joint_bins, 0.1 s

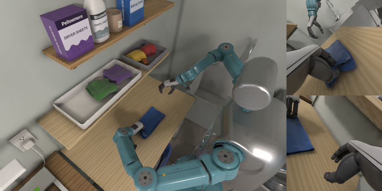R joints 115 51 -118 123 -134 43 -113, 508 -145 963, 14 7 -99, 87 46 15, 42, tips 15 18 124, 21 75 125, 4 76 125. L joints 81 49 -90 80 135 -57 -84, 504 181 876, -1 -26 -96, 3 96 -26, 2, tips 17 -43 121, 21 -59 124, 4 -60 123. Torso joints 282. Base. Camera 229 590 1787, 36 -56 -75, -82 -57 3

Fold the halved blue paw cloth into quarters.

128 128 128 128 128 128 128 113 128 128 128 128 128 128 128 128 128 126 128 130 128 130 128 125 0 128 128 128 128 129 128 128 128 128 128 128 128 128
